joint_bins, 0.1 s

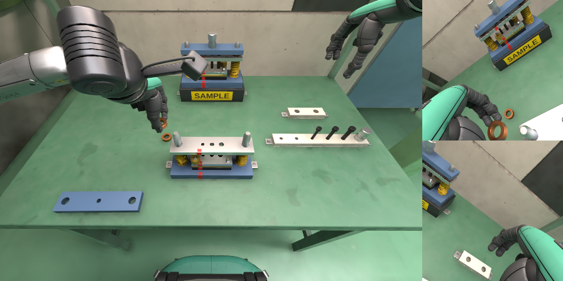R joints 128 72 -104 112 80 -72 42, 522 -292 263, 0 0 -100, 100 -1 0, 63, tips 15 8 125, 24 86 126, 6 86 125, -10 40 66, -22 39 59. L joints 85 51 -69 136 -125 101 -99, 418 116 182, -2 1 -100, -99 -10 2, 23, tips 15 -26 124, 24 -64 126, 6 -65 125, -10 -42 56, -22 -41 51. Torso joints 240. Base. Head 0 44. Camera 137 0 465, 62 0 -78, 0 -100 0

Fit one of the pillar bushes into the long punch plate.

128 128 128 128 128 128 128 167 128 128 128 128 128 128 128 128 128 128 128 128 128 128 128 128 124 126 127 127 126 126 22 128 128 128 128 128 128 128 128 128 128 128 128 128 128 128 128 128 128 128 128 128
